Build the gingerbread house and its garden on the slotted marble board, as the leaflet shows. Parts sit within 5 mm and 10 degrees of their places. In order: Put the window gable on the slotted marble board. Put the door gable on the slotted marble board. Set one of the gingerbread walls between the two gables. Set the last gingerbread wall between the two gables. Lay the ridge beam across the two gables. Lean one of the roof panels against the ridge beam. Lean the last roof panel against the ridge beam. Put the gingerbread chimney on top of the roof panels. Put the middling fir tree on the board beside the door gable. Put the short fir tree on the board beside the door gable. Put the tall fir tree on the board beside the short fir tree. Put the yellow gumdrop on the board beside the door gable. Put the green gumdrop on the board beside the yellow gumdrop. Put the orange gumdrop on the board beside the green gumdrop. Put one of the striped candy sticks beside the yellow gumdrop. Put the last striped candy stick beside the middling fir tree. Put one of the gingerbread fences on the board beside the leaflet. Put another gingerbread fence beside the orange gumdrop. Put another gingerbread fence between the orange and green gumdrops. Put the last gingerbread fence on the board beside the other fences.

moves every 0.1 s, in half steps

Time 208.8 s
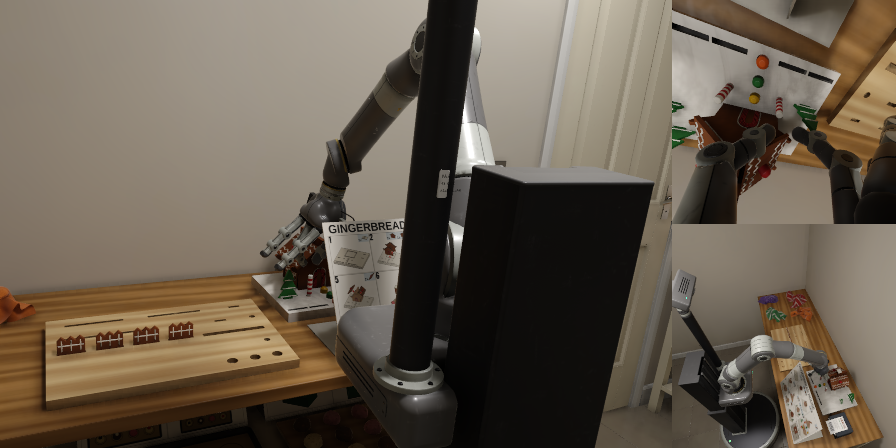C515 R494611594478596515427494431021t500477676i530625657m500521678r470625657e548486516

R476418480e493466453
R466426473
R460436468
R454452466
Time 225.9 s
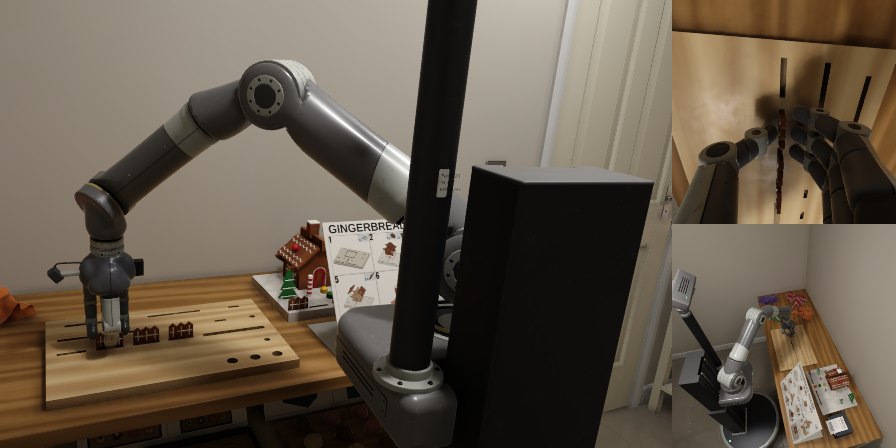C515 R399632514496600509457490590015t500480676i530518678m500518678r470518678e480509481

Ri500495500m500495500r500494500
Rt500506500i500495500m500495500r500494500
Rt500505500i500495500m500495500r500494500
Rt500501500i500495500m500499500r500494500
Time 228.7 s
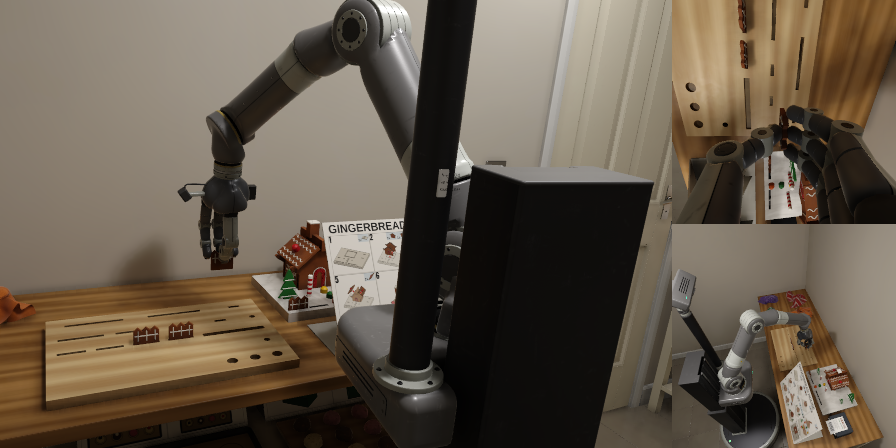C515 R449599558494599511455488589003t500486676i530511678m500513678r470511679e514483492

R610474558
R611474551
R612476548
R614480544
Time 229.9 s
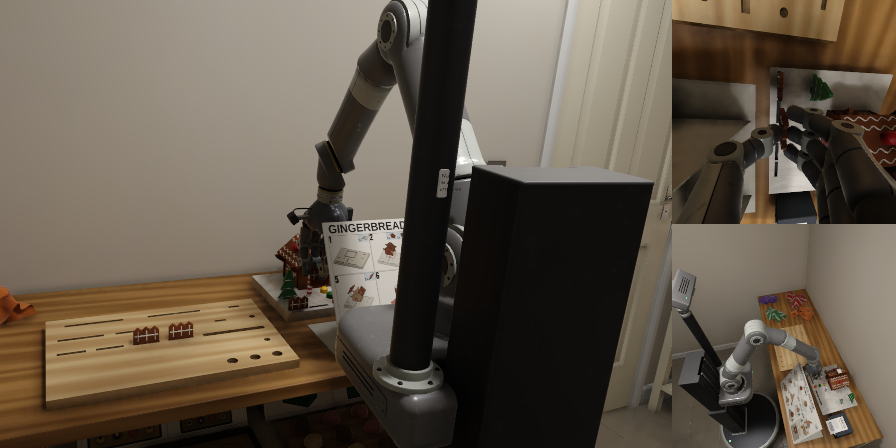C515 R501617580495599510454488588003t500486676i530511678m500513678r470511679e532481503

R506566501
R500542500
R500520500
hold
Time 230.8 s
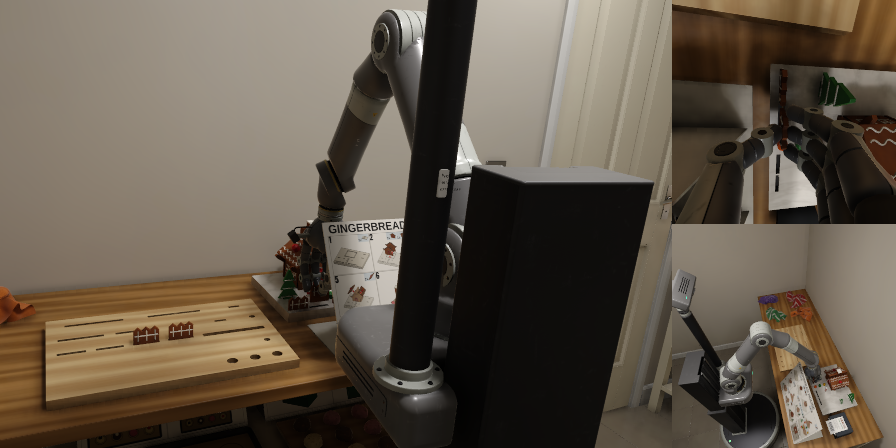C515 R502625580494599512454487588003t500486676i530511678m500513678r470511679e530485509

R501512498502500501500
R500510500
R500510500
R500510500
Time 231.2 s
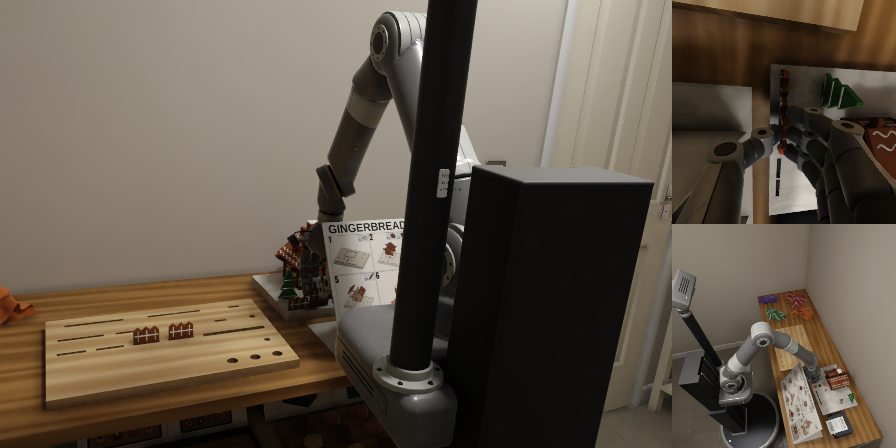C515 R502628580494599512454486588003t500486676i530511678m500513678r470511679e530486510

R500512500
R500512500
R500510500t500506498r500496498
R500510500
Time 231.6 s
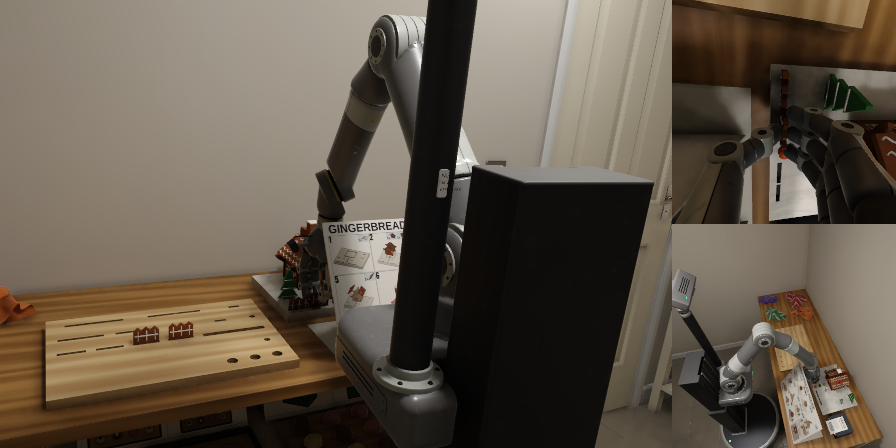C515 R502630580494599512454486588003t500486676i530511678m500513678r470511678e529487511

R500510500
R500508500
hold
hold
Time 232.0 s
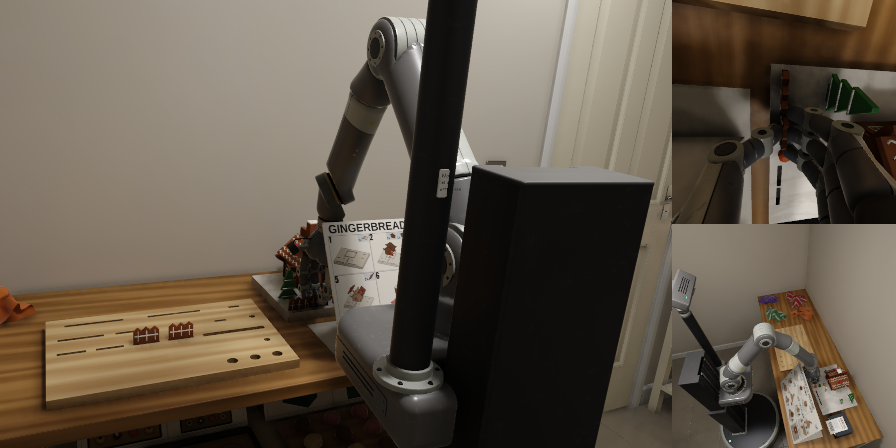C515 R502632580494599513454486588003t500486676i530512678m500513678r470510678e529488512

Rt500504498i500498499m500498499r500498499
Rt500501500i500499500m500499500r500499500
Rt500499500i500501500m500501500r500501500
Rt500498500i500502500m500502500r500502500
Rt500496500i500504500m500504500r500504500
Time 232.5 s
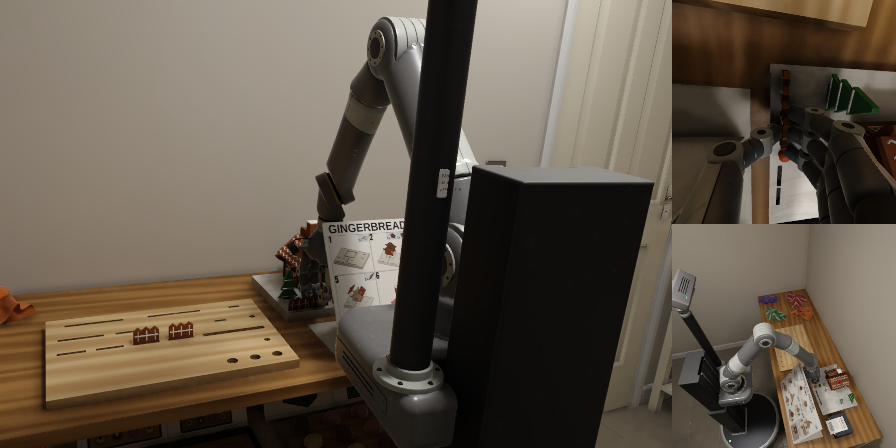C515 R502632580494599513454486588005t500485677i530512678m500513678r470511678e529488512

Rt500495500i500505500m500505500r500506500
Rt500494500i500505500m500505500r500507500
Rt500496499m500503500
Rm500501500
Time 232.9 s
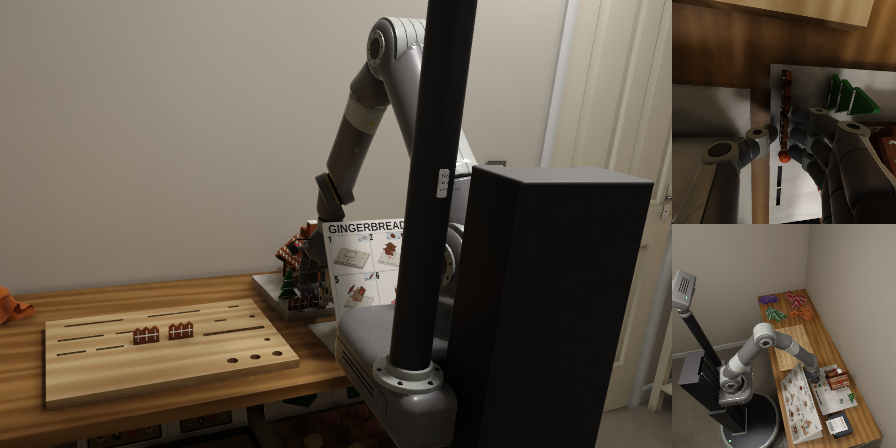C515 R502632580494599512454486588016t500479676i530518678m500519678r470518678e529488512

Rr500501500
R502496501
R502478501
R500456500
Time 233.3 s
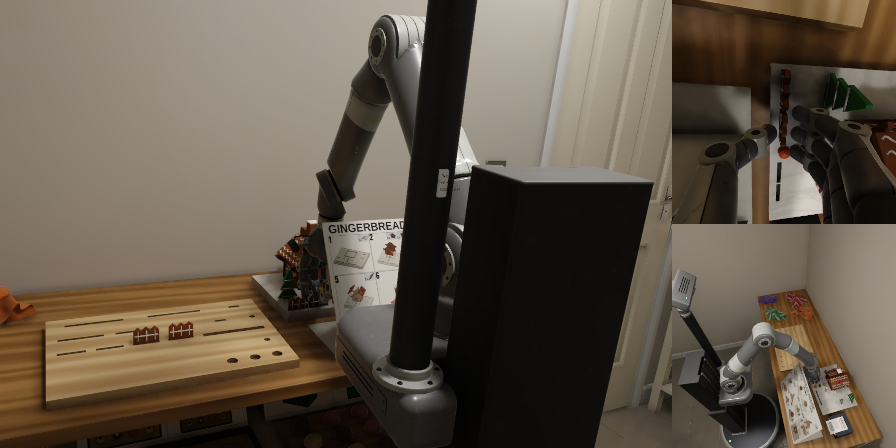C515 R502629580494599513454486588017t500479676i530519678m500519678r470519678e530487511

R498428499
R498412499
R496408498
R493416497
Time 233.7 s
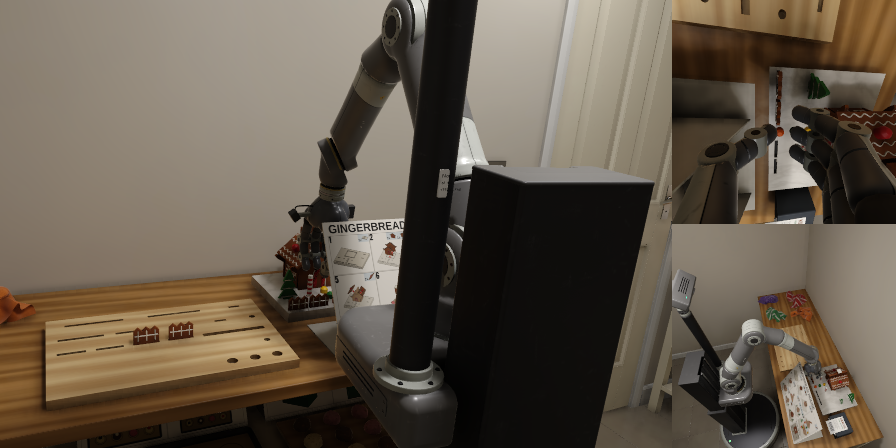C515 R501610580493599513454485588017t500478676i530519678m500519678r470519678e534480501

R477432492
R460448486
R439466480
R420480474
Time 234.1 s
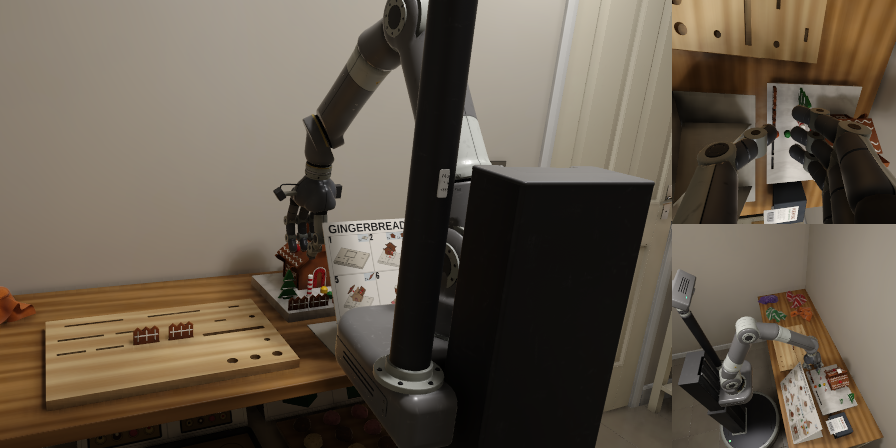C515 R491600576494599513454486588017t500478676i530519678m500519678r470519678e534476495

R401498465498500499500
R389512459498502499500
R385522458
R386526452
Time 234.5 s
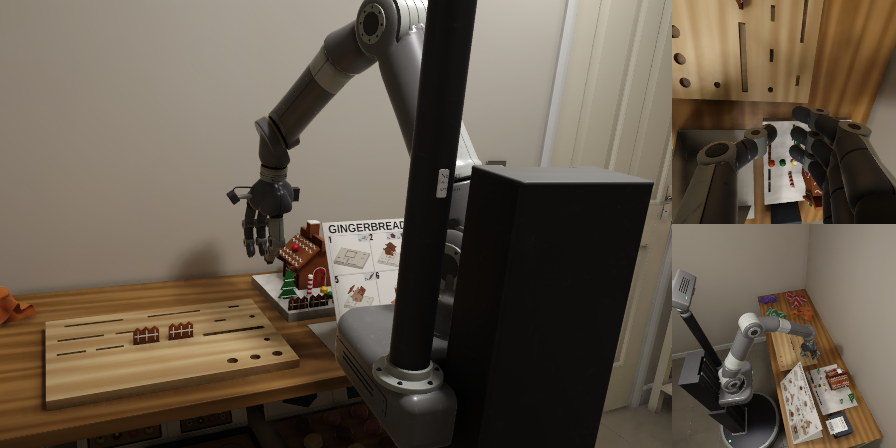C515 R466603567495599512455487588017t500478676i530519678m500519678r470519678e524480494

R391526445498500499500
R395528441
R399530433499502502500e442524482
R405528425499502502500
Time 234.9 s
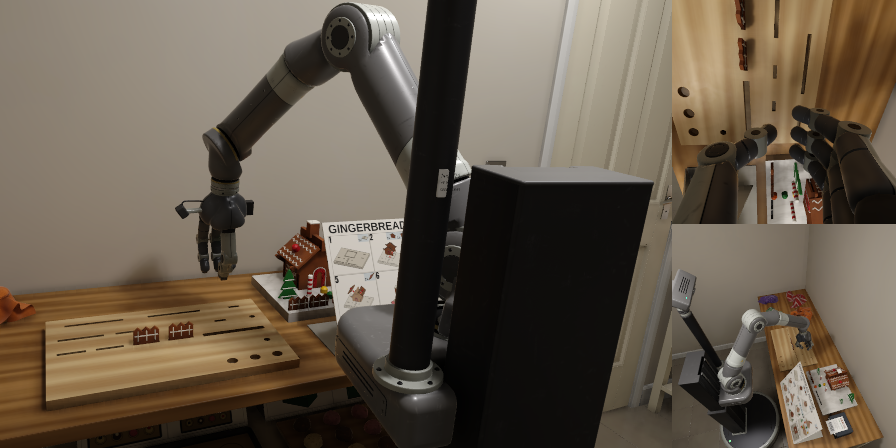C515 R443609553495599510456489589017t500478676i530519678m500519678r470519678e510486492

R411526417
R419528414
R422530411497500501500
R427528411
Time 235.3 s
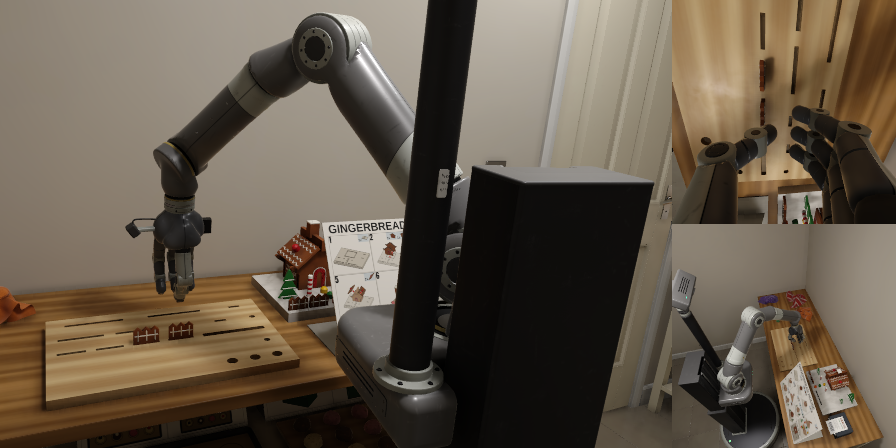C515 R425615533496599509456490589017t500478676i530519678m500519678r470519678e499491487

R437528422500502500500
R451530440500502500500
R468528461
R482524481
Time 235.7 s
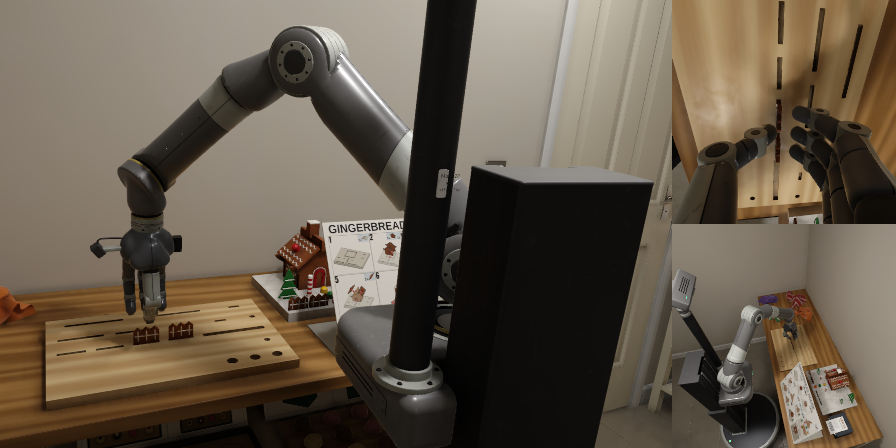C515 R415622522496599509457490590017t500478676i530519678m500519678r470519678e491496482

R494512493
R501504498
hold
hold
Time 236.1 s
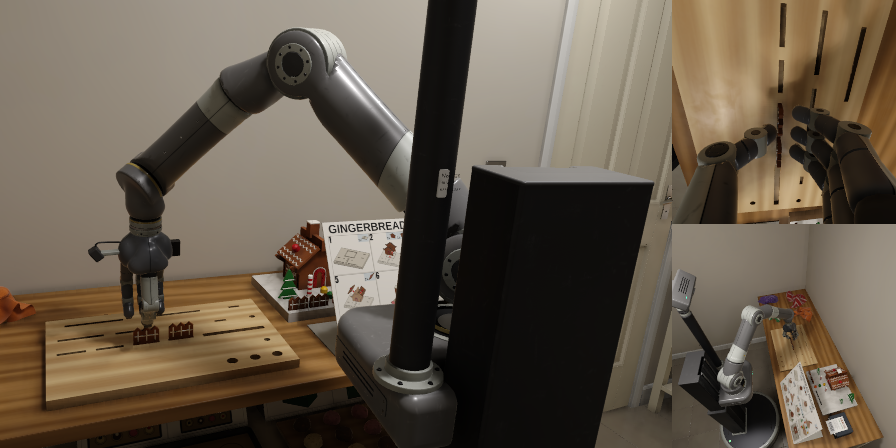C515 R414623521496599509457490590017t500478676i530519678m500519678r470519678e490497481

hold
R500502500
R500512500
R501522498
R501530498
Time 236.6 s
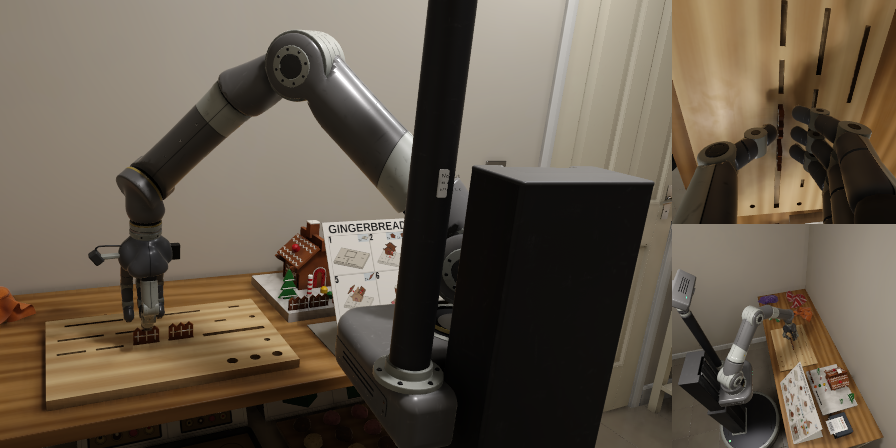C515 R414625521496600509457490590017t500478676i530519678m500519678r470519678e489498482

R500532500
R500528500
R500518500
hold
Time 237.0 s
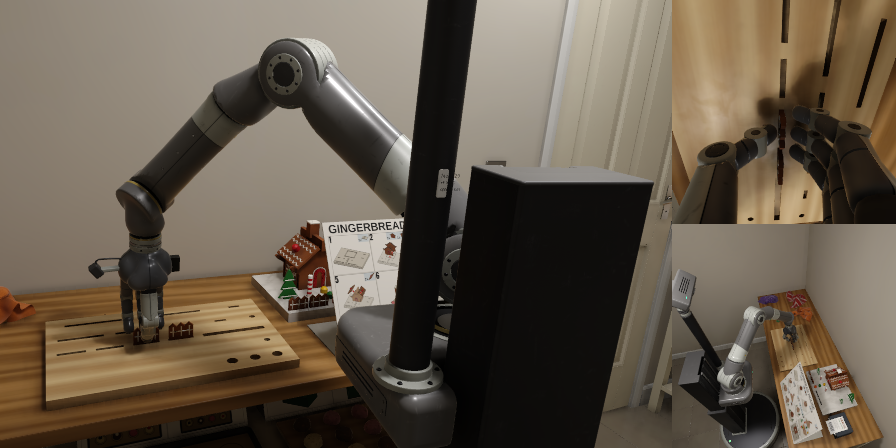C515 R414631521496600509457490590017t500478676i530519678m500519678r470519678e487501483

hold
hold
Rt500504500i500495500m500494500r500494500
hold
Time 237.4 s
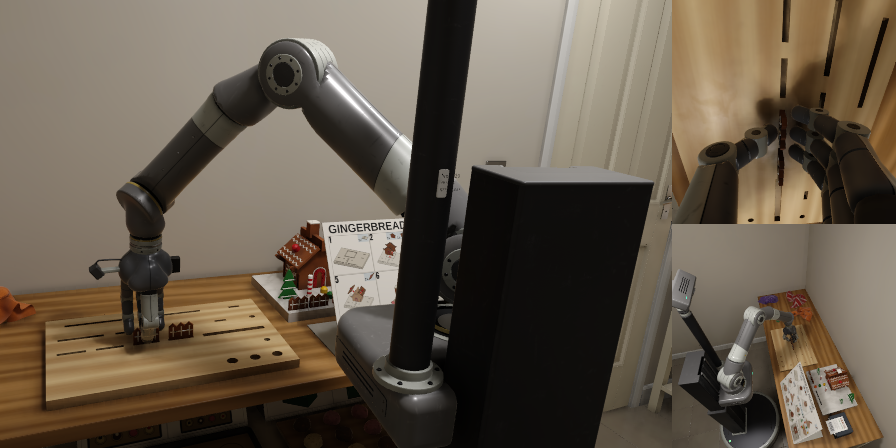C515 R414632521496599509457490590013t500480676i530517678m500516678r470517678e487501483

Rt500504500i500495500m500494500r500494500
Rt500504500i500495500m500494500r500494500
Rt500504500i500495500m500494500r500494500
Rt500504500i500495500m500494500r500494500
